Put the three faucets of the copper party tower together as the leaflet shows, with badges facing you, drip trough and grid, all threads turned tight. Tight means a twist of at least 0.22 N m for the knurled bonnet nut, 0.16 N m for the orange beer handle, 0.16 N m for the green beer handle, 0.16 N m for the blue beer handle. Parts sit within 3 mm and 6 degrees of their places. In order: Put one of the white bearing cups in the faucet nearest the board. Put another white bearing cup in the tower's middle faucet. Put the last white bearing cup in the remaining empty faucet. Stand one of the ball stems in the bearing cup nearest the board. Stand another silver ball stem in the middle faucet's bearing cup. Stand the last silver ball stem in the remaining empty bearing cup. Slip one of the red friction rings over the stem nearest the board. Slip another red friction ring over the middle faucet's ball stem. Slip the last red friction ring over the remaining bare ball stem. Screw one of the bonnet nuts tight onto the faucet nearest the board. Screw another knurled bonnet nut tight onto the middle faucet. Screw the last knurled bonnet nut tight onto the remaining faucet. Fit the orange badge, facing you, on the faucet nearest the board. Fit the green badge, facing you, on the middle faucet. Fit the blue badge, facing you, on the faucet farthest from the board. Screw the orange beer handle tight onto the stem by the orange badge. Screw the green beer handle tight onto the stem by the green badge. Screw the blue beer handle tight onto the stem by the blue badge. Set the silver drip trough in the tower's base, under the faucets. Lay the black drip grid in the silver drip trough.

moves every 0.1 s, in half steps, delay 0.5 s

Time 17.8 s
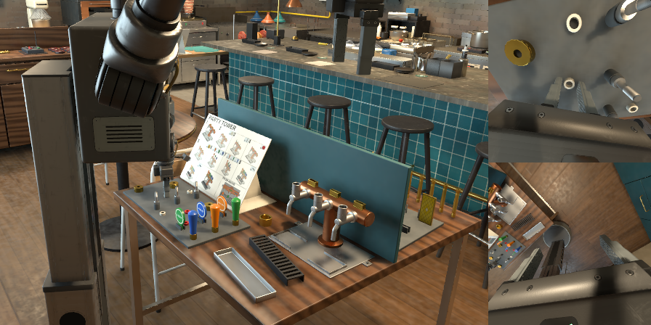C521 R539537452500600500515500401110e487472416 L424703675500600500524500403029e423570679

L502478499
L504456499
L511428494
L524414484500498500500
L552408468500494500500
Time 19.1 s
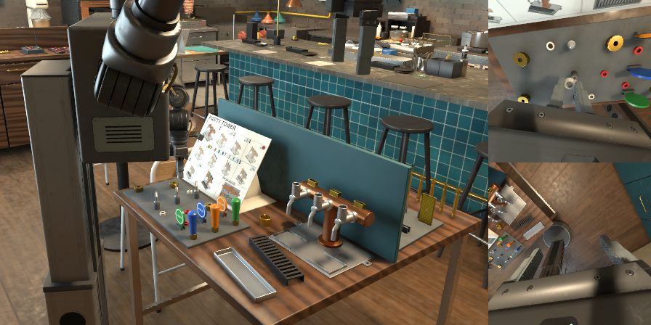C521 R539537451500600500515500401110e487472416 L441678665500600500530500405019e415552681

L620462430501488502500e620528481
L618464429501488502500e621526472
L618464429500488500500e625516463
L618464429500490500500
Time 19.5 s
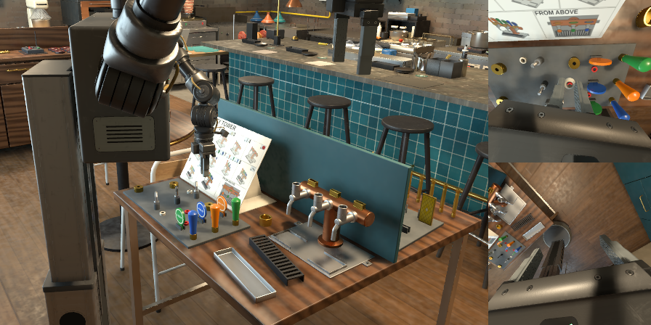C521 R539537452500600500515500401110e487472416 L466670650501600500538500407019e427559681

L619462427500490500500e626496447
L617462427500488500500e624474442
L618462429500488500500e625458431
L614464432500488500500e613454427
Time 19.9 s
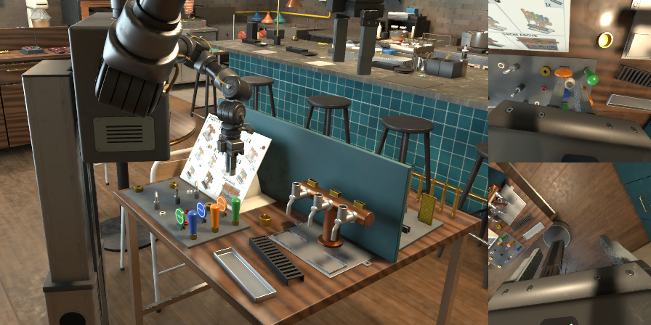C521 R540537452500600500515500401110e487472416 L489663636500600500545500411019e450565677

L611464433500490500500e602456421
L597468442500490500500
L579476452499492498500
L552498468
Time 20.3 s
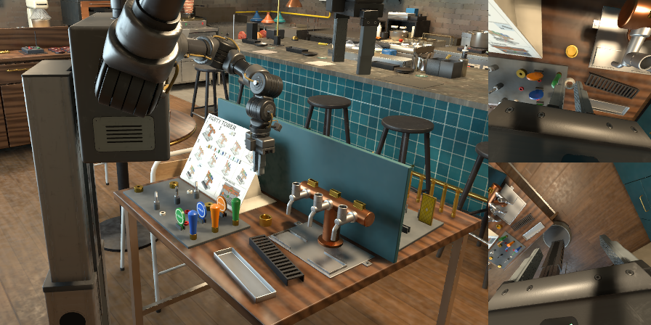C521 R539537452500600500515500401110e487472416 L513655622500600500552500415019e475564667

L532516481499498498500
L512526492
L504524499
L500518500
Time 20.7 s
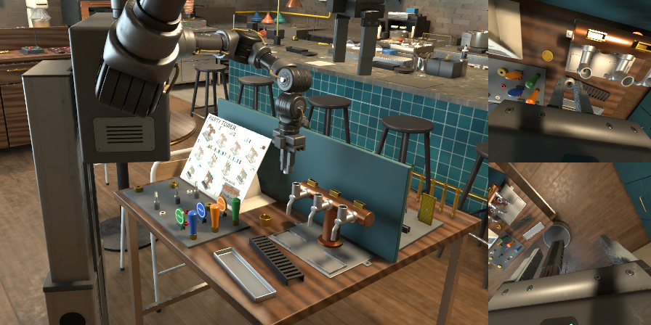C521 R540537451500600500515500401110e487472416 L534648610499600500558500419019e496555652

L500510500
L500506500
hold
L498502501
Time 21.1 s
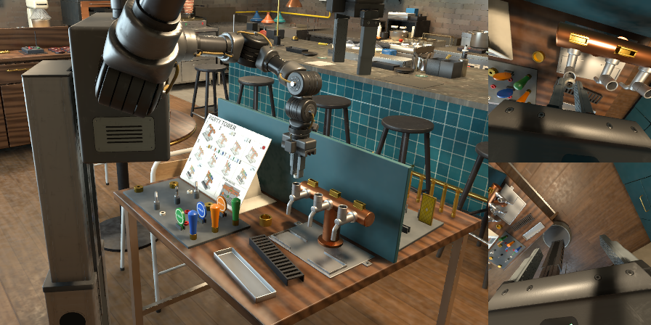C521 R540537452500600500515500401110e487472416 L540651606500600500560500420019e501557645

hold
hold
hold
L500504500
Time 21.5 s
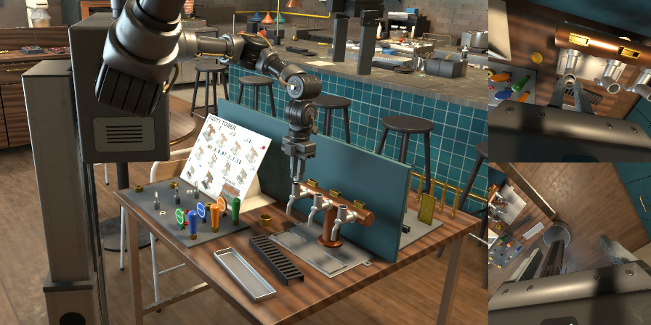C521 R539537452500600500515500401110e487472416 L540653606500600500559500420019e501559645

L500510500
L500512500
L500512500
L500510500
L498510501
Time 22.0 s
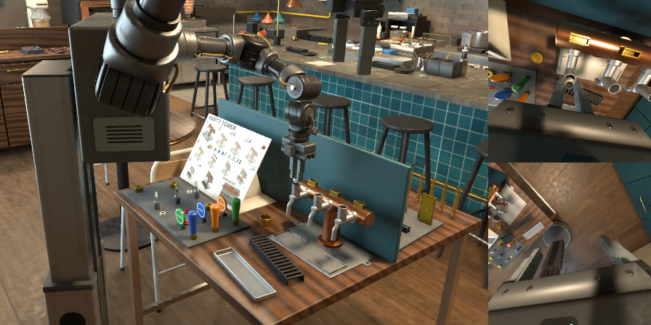C521 R539537452500600500515500401110e487472416 L540654606500600500559500420019e501559645

hold
hold
hold
L500500500501500502510
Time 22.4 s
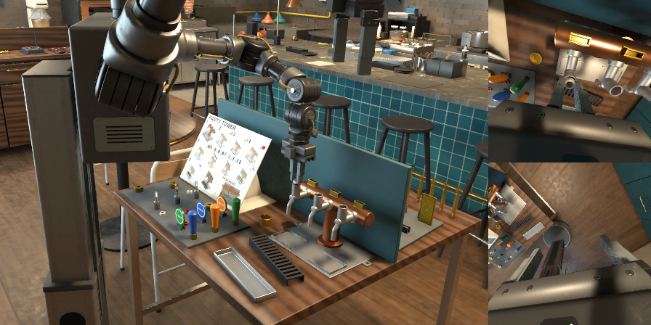C521 R540537452500600500515500401110e487472416 L540656606500600500559500420019e501560645

L500500500501500502509
hold
hold
L496490501
L491476503
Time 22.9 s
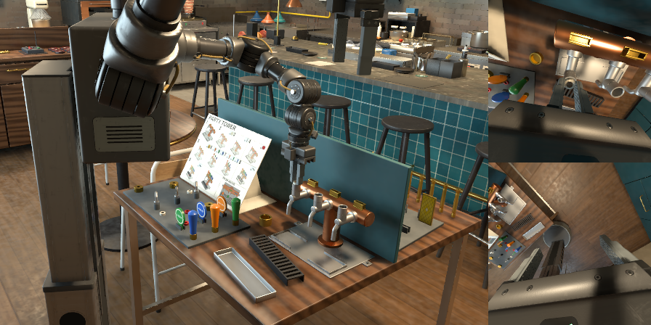C521 R540537452500600500515500401110e487472416 L540657606501600500559500420019e501561645

L472476510
L448492513
L417514522
L394528529
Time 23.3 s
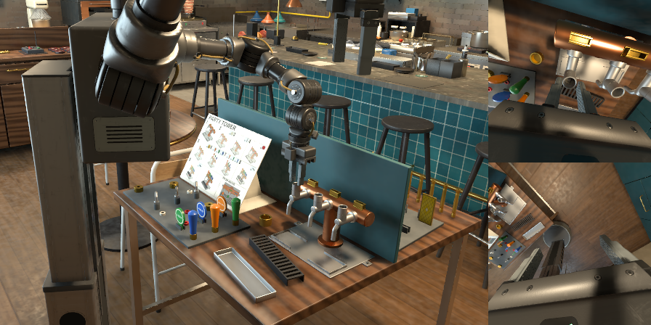C521 R540537452500600500515500401110e487472416 L540657606500600500559500420028e501561644

L377536535e429518564
L369538537e422518562
L365538537500500500500e415520560
L364538535e409524556
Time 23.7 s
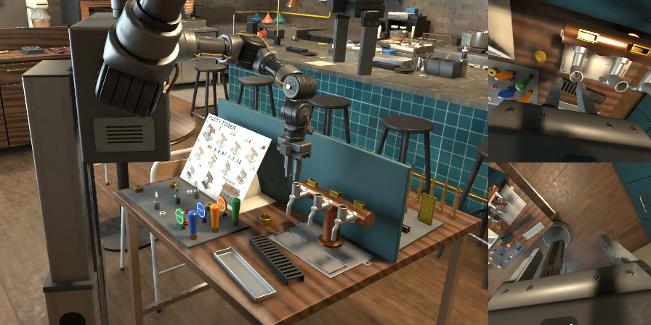C521 R540537451500600500515500401110e487472416 L535654608500600500560500420028e498559648

L364538535e403524551
L365538537e396518549
L361538538
L363538537
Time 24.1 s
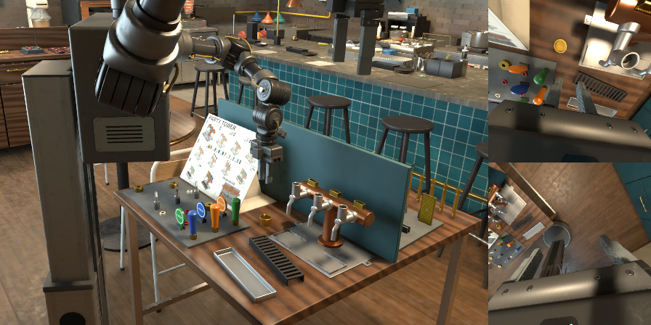C521 R540537452500600500515500401110e487472416 L512660614500600500559500420028e485563660

L365538537
L367538536
L365538537
L365538537
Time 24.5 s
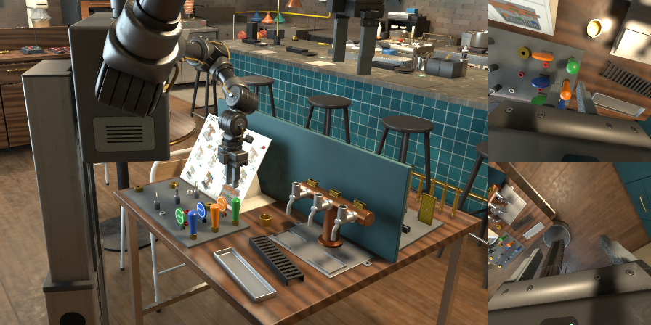C521 R540537452500600500515500401110e487472416 L485668621500600500559500420028e466568671

L375536536
L390536530
L421540522
L454546513
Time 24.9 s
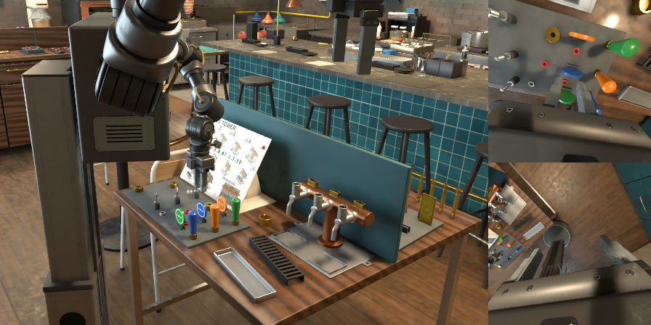C521 R539537452500600500515500401110e487472416 L457676629500600500559500420028e441569678

L482544504
L496530499
L499514498
L500504500
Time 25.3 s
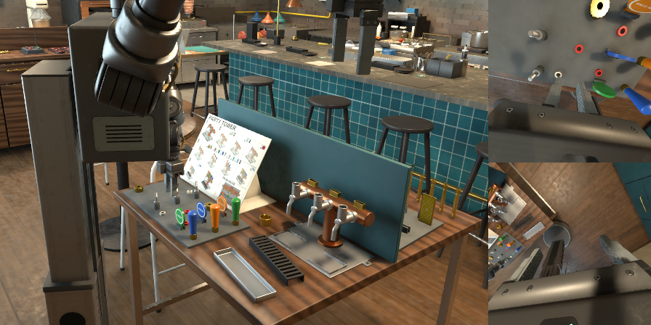C521 R539537452500600500515500401110e487472416 L432683636500600501560501420028e424565680

hold
hold
L502500499
hold
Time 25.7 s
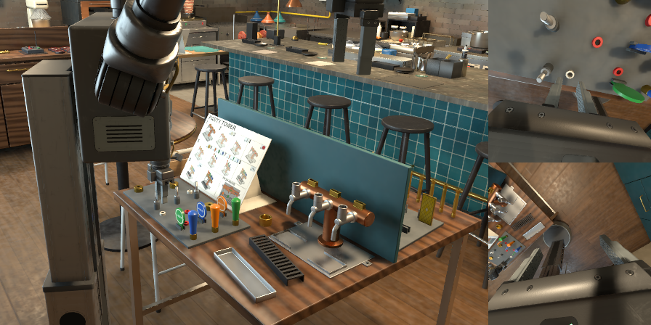C521 R540537452500600500515500401110e487472416 L426691637500600500559500420028e424570679

hold
L500514500
L500530500
L499542498
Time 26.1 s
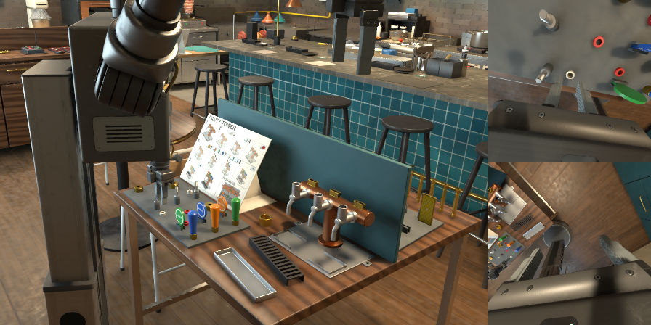C521 R539537452500600500515500401110e487472416 L425692637500600500559500420028e424571678

L500546500
L500540500
L502528499
L500514500
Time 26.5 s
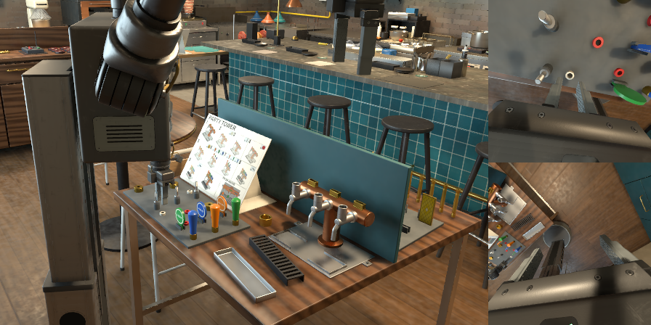C521 R540537452500600500515500401110e487472416 L426693637500600500560500420028e424572678

hold
hold
L500500500500500500487
hold
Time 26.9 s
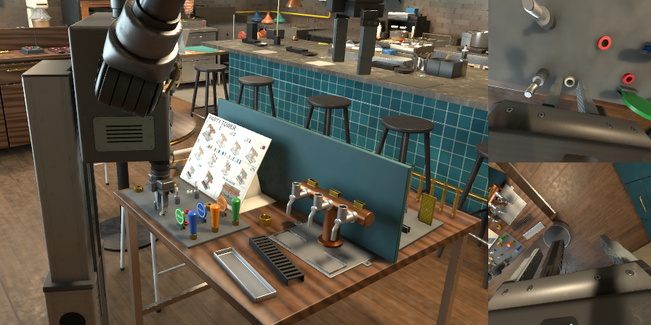C521 R540537452500600500515500401110e487472416 L426701637500600500559500420028e427579676

hold
hold
hold
hold
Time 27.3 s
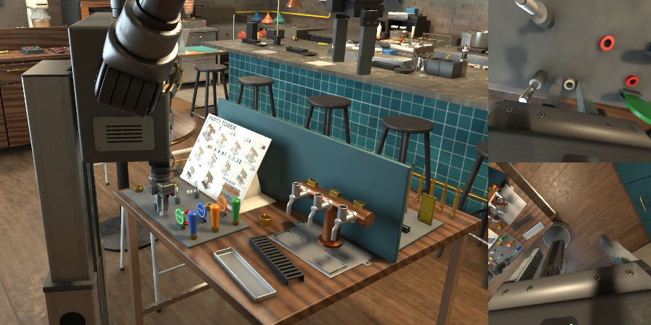C521 R539537452500600500515500401110e487472416 L426703637500600500559500420028e428580675

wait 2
L500478500
L506456498
L522434490
L544428481
L578434468
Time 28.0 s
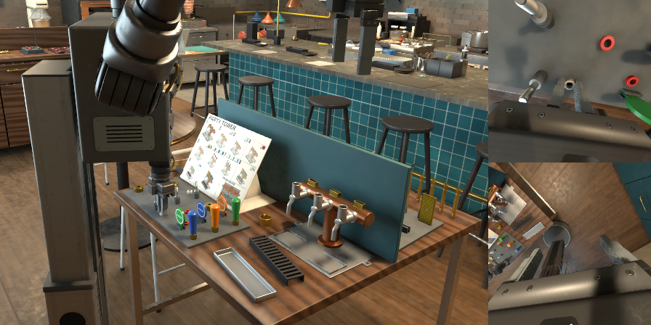C521 R539537452500600500515500401110e487472416 L426703637500600500560500420019e428581675

L606446458
L625454452e584512493
L627458451
L629458451
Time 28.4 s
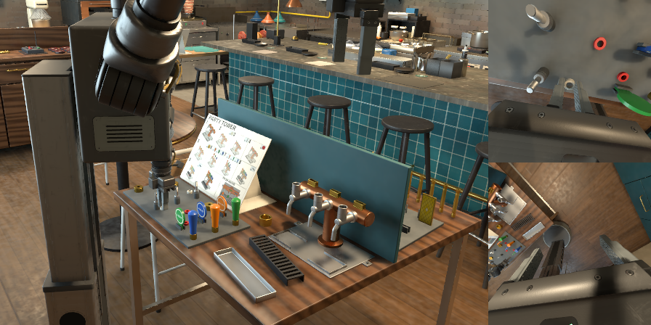C521 R539537452500600500515500401110e487472416 L427696637500600500559500420019e426575677

L628458449
L629456451
L626456449e632494452
L625458450e624484448
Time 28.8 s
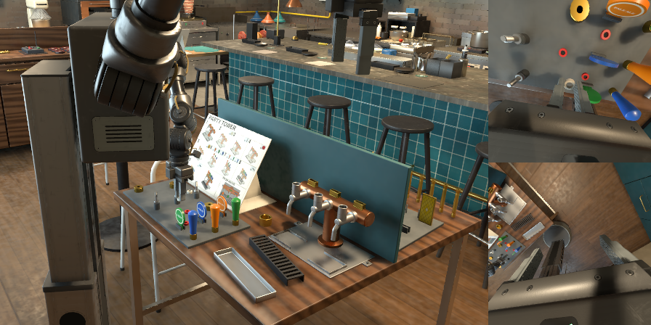C521 R539537452500600500515500401110e487472416 L443685630501600500560500420019e434572678

L626458449e616476444
L627458451
L626456449
L626456449
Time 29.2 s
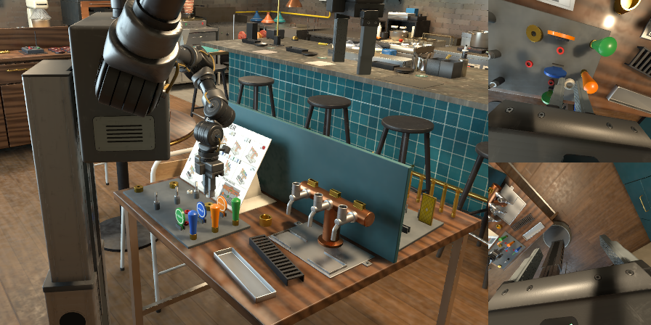C521 R539537452500600500515500401110e487472416 L472675619500600500559499420019e458575672

L626456449
L626456449e583452426
L625458450e579446421
L627456451e571450417
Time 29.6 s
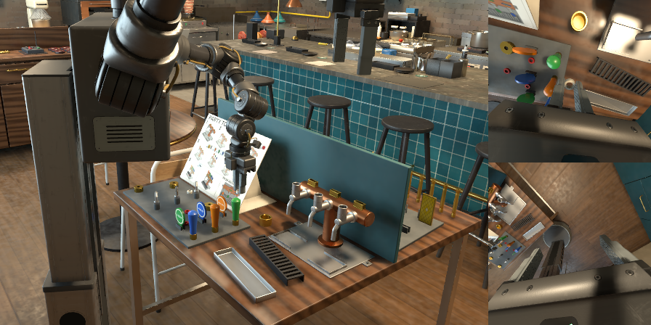C521 R540537452500600500515500401110e487472416 L494668610500600500559500420019e481571661

L617460452
L602464459
L584472468
L556494479
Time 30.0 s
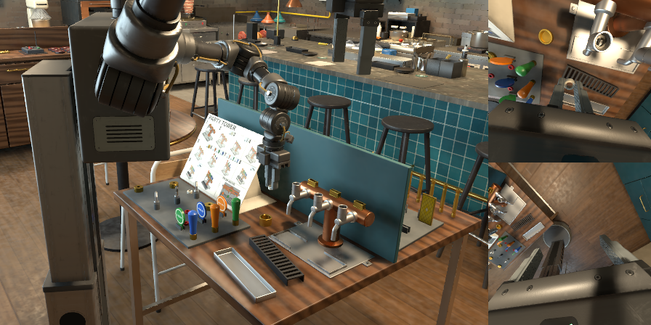C521 R539537452500600500515500401110e487472416 L523658599499600500560500420019e498564648

L534514487
L515526495
L504524499
L501518502
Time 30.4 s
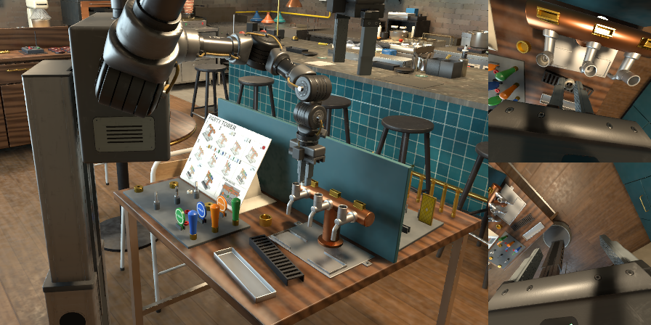C521 R540537451500600500515500401110e487472416 L547650590500600500559500420019e510556631

L498512501
hold
L500504500
hold
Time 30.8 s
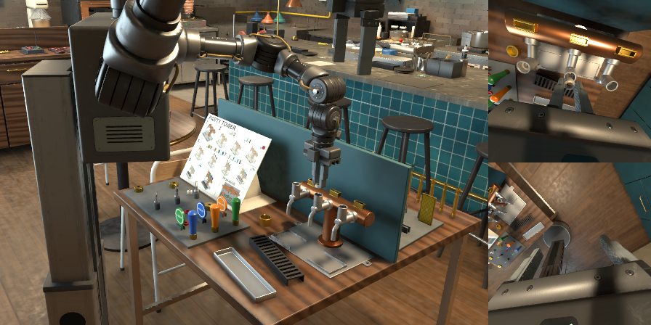C521 R540537452500600500515500401110e487472416 L555651586500600500559500420019e514557623

L500500500
hold
hold
hold
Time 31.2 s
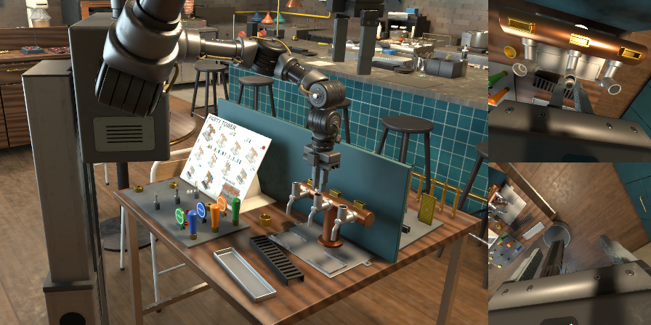C521 R540537452500600500515500401110e487472416 L555654586500600500559500420019e514559623

L500506500
L500510500
L500514500
L500512500
L497510499
L497508499
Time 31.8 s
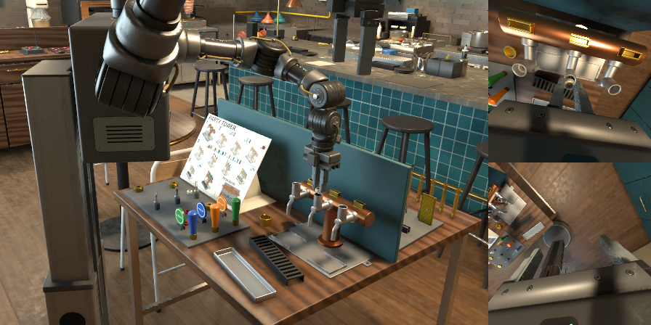C521 R540537452500600500515500401110e487472416 L555654586500600500559500420019e514559623

L500506500
hold
hold
hold
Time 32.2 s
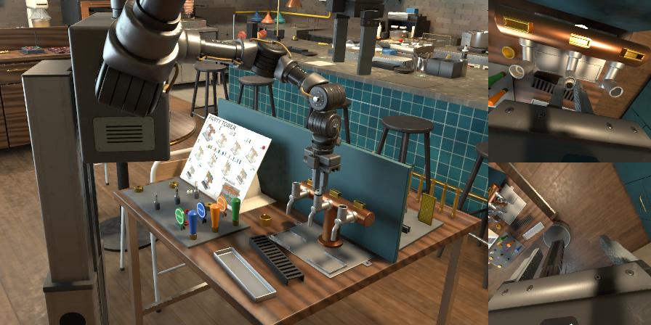C521 R540537452500600500515500401110e487472416 L555656586500600500560500420019e514561622

L498498501500500500510
L498498501500500500509
hold
L500500500
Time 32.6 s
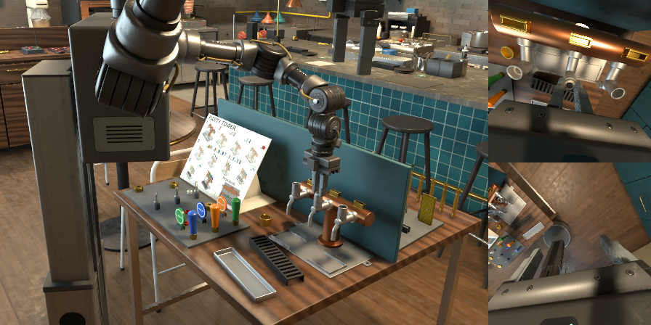C521 R540537452500600500515500401110e487472416 L555657586500600500559500420019e514561622

L497490503
L492474507
L477468520
L455480541
L429494564
L410500583
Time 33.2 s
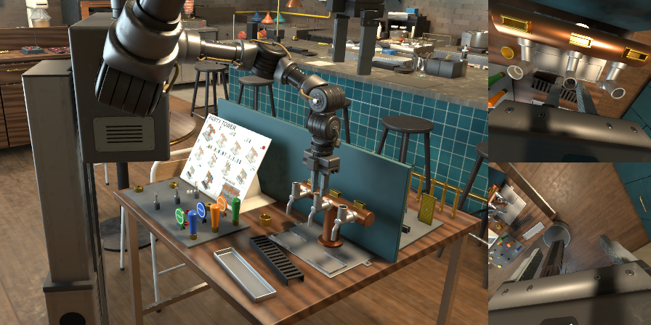C521 R539537452500600500515500401110e487472416 L555657586500600500559500420028e514561622

L398504593e426496607
L391506598e415492606
L389510596
L389516596
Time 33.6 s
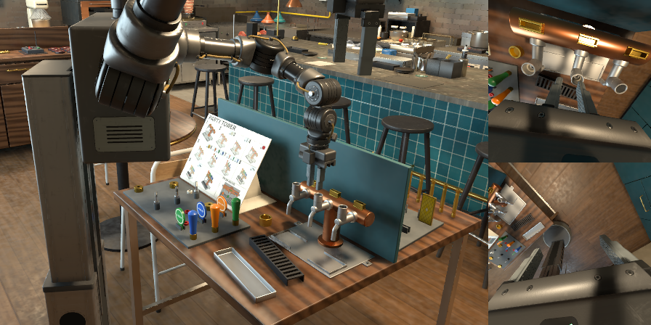C521 R540537451500600500515500401110e487472416 L551653590500600500559500420028e511558629

L391522596
L393526597
L391528598
L393532595
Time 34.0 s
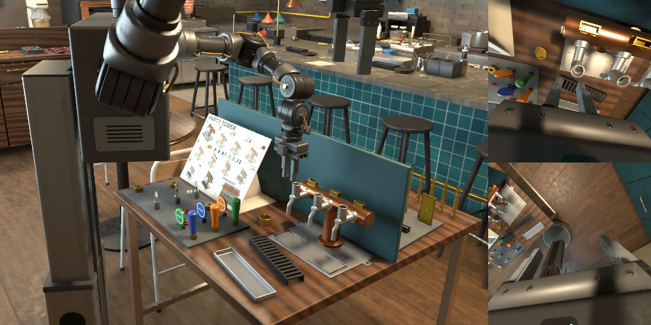C521 R540537452500600500515500401110e487472416 L531653608500600500559500420028e497557650

L393532595
L393532595
L393532595
L394532594
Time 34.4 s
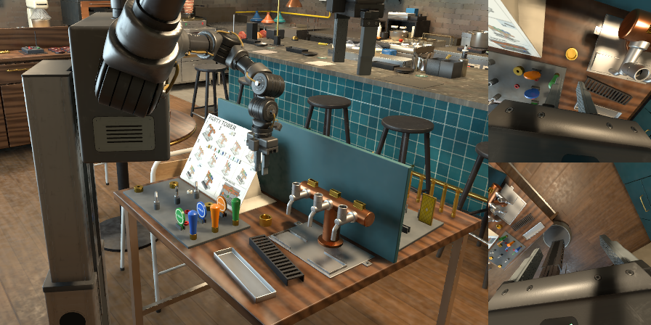C521 R540537452500600500515500401110e487472416 L509657627500600500559500420028e475558668

L393534595
L393534597
L394534594
L394536594
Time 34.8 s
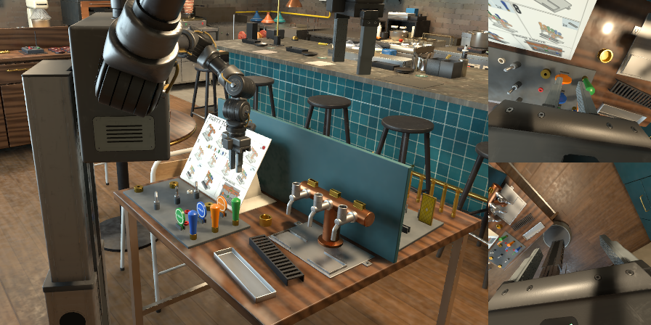C521 R539537452500600500515500401110e487472416 L488664646500600500559500420028e449559678

L407548582
L429564566
L455574542
L479570520
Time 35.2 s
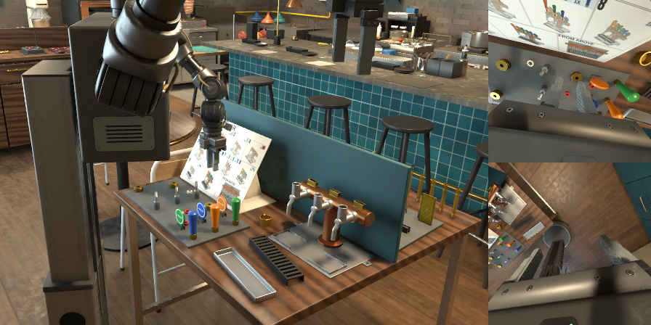C521 R539537452500600500515500401110e487472416 L466670665500600500559500420028e427556681

L493554504
L500532500
hold
L499502498
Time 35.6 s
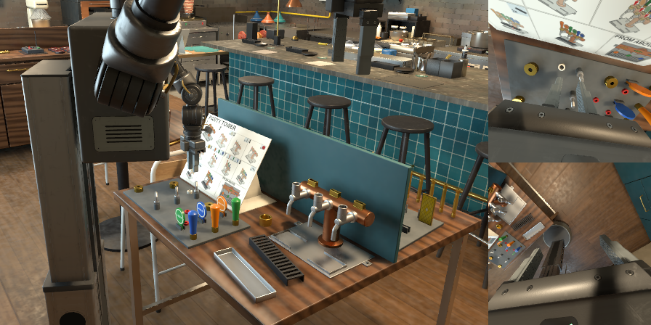C521 R539537452500600500515500401110e487472416 L448680682500600500560500420028e419555681

hold
hold
hold
L500516500
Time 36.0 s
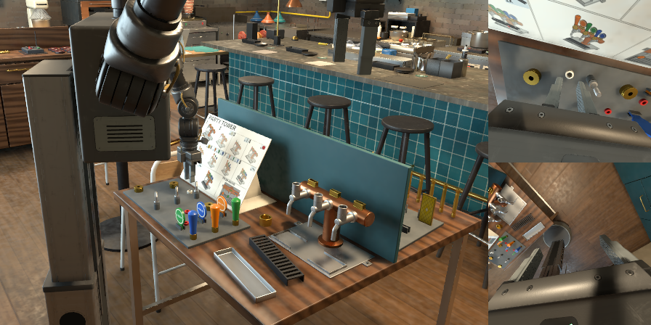C521 R540537452500600500515500401110e487472416 L445691685500600500559500420028e426562680

L500530500
L500544500
L500546500
L499540498
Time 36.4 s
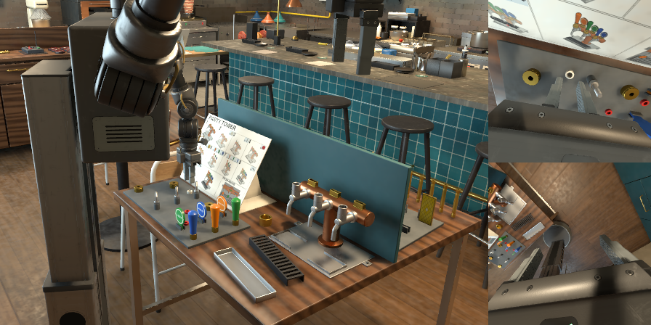C521 R539537452500600500515500401110e487472416 L445692685500600500559500420028e426562680

L500528500
L500514500
hold
hold
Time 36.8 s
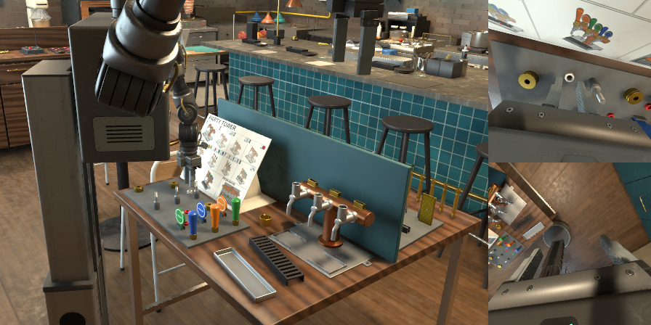C521 R539537452500600500515500401110e487472416 L445697685500600500560500420028e429566680

L500500500500500500487
hold
hold
hold
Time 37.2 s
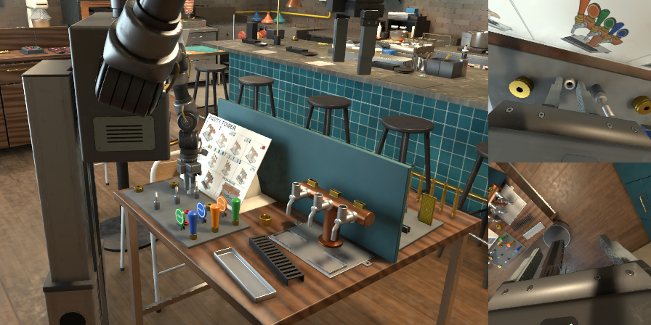C521 R540537452500600500515500401110e487472416 L445703685500600500559500420028e433572678

hold
hold
hold
hold
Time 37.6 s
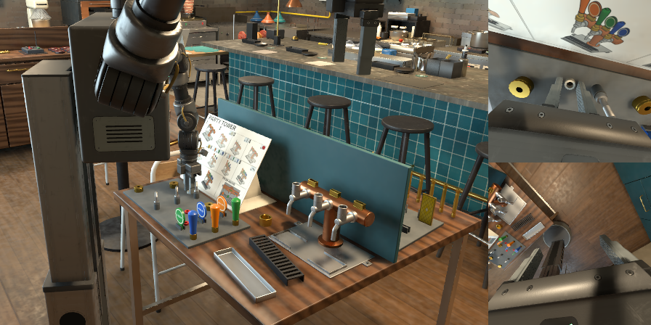C521 R539537452500600500515500401110e487472416 L445703685500600500559500420028e433572678

L500478500
L502454499
L505426496
L509408489
L522390478
L538382462
L559390442
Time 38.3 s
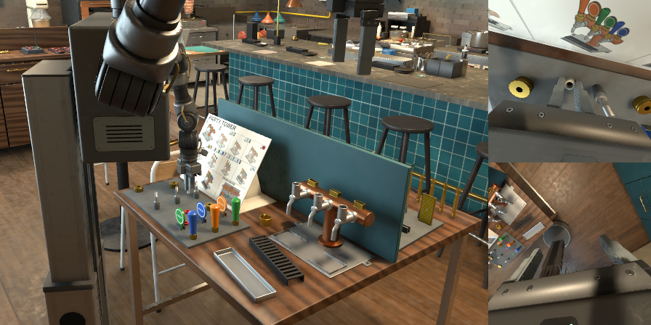C521 R539537452500600500515500401110e487472416 L445703685500600500559500420019e432571678

L575406428
L590432417
L600452408
L604470402
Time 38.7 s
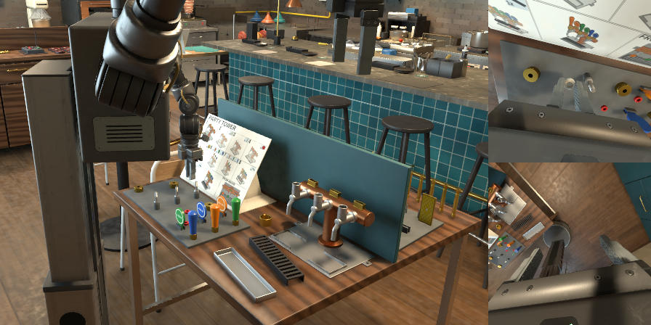C521 R539537452500600500515500401110e487472416 L446688683500600500560500420019e422557681

L606480401
L604484402e628532485
L606484399e637526475
L604484400e637520467
